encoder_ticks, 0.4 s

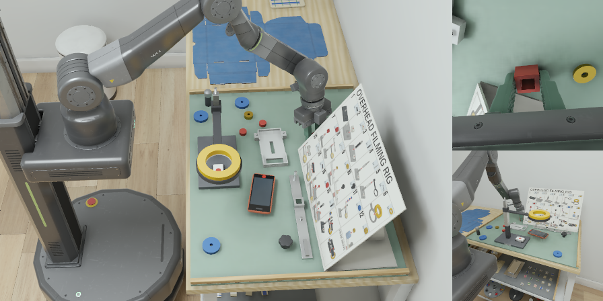R joints -11 69 61 -15 46 78, 724 24 26, 11 -17 -98, 84 55 0, 29. Torso joints 483. Base. Camera 411 -1125 1285, 2 66 -75, 100 -4 -1
1921,2834,2744,1876,2573,2939,29,483,0,0,2048

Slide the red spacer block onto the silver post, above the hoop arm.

1921,2831,2744,1876,2577,2938,0,483,0,0,2048
